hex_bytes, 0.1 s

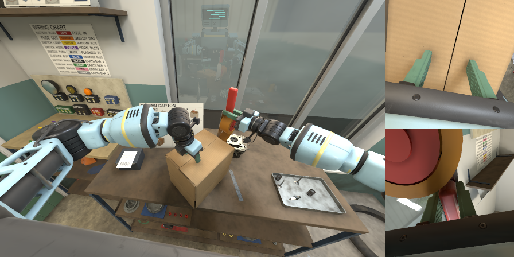R 161 314 514, -70 -1 72, -72 4 -70, 22. L -3 431 349, 19 97 18, 71 -1 -70, 56. Base. Head 8 39. Camera 665, 0 63 78, 100 0 0

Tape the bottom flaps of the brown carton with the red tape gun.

7FE80E7F4800800800FF08008008008008008007C6800800800800800
